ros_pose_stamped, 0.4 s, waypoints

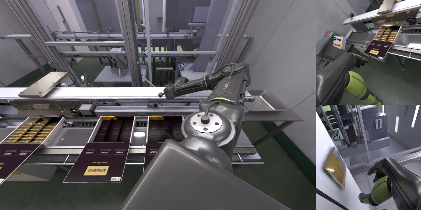R 257 -700 179, -38 -69 -61, 49 -71 51, 34, tips 15 13 124, 15 80 125, 7 43 74, -10 40 66, -22 39 60. L 449 252 360, 0 0 -100, -100 0 0, 96, tips 15 12 123, 21 -106 124, 4 -106 125, -13 -107 122, -28 -104 102. Base. Head -56 45. Camera 66 -69 622, 40 -58 -71, -83 -56 0
right_pose: {position: {x: 0.2573, y: -0.7003, z: 0.1790}, orientation: {x: 0.882, y: 0.168, z: -0.281, w: 0.340}}
right_gripper: {position: 0.0340}
right_thumb: {thumb_x: 0.0149, thumb_y: 0.0126, thumb_z: 0.1245}
right_index: {index_x: 0.0152, index_y: 0.0802, index_z: 0.1251}
right_middle: {middle_x: 0.0066, middle_y: 0.0431, middle_z: 0.0738}
right_ring: {ring_x: -0.0097, ring_y: 0.0400, ring_z: 0.0663}
right_little: {little_x: -0.0215, little_y: 0.0395, little_z: 0.0599}
left_pose: {position: {x: 0.4492, y: 0.2524, z: 0.3600}, orientation: {x: 0.707, y: -0.707, z: -0.001, w: 0.001}}
left_gripper: {position: 0.0960}
left_thumb: {thumb_x: 0.0151, thumb_y: 0.0120, thumb_z: 0.1231}
left_index: {index_x: 0.0211, index_y: -0.1057, index_z: 0.1242}
left_middle: {middle_x: 0.0040, middle_y: -0.1062, middle_z: 0.1253}
left_ring: {ring_x: -0.0125, ring_y: -0.1069, ring_z: 0.1215}
left_little: {little_x: -0.0281, little_y: -0.1044, little_z: 0.1022}
base: {forward: 0.0000, left: 0.0000, turn_left: 0.000}
head: {pan: -0.976, tilt: 0.785}

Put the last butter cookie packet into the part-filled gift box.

right_pose: {position: {x: 0.2639, y: -0.6958, z: 0.1790}, orientation: {x: 0.882, y: 0.168, z: -0.280, w: 0.340}}
right_gripper: {position: 0.0339}
right_thumb: {thumb_x: 0.0154, thumb_y: 0.0131, thumb_z: 0.1245}
right_index: {index_x: 0.0152, index_y: 0.0804, index_z: 0.1251}
right_middle: {middle_x: 0.0066, middle_y: 0.0431, middle_z: 0.0739}
right_ring: {ring_x: -0.0097, ring_y: 0.0401, ring_z: 0.0663}
right_little: {little_x: -0.0207, little_y: 0.0397, little_z: 0.0602}
left_pose: {position: {x: 0.4486, y: 0.2531, z: 0.3592}, orientation: {x: 0.707, y: -0.707, z: 0.000, w: 0.001}}
base: {forward: -0.0003, left: -0.0003, turn_left: -0.001}
head: {pan: -0.973, tilt: 0.785}
